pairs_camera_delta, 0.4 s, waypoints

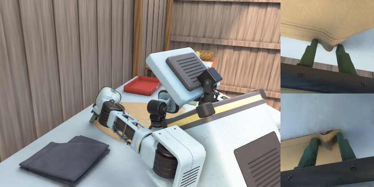R 99 264 1108, 10 95 29, -36 31 -88, 39. L -279 156 1357, -52 72 46, -37 30 -88, 38. Base. Camera 636, 4 -94 -34

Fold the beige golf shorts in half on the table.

R: position x=+2 y=+1 z=+7 rotation rx=-0.3 ry=+0.0 rz=-0.1 grip=-14 | L: position x=+1 y=+1 z=+7 rotation rx=-0.2 ry=+0.0 rz=-0.1 grip=-13 | base forward=+0 left=+0 turn_left=+0.0
